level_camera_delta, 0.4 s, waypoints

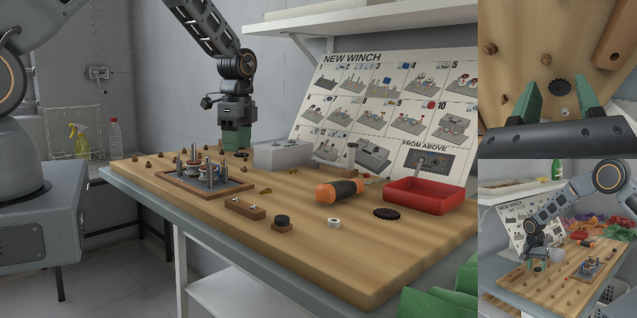R -5 171 853, 0 100 0, 48 0 88, 50. Camera 219, 0 24 97, 100 0 0

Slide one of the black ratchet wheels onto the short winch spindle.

R501517502500507500500
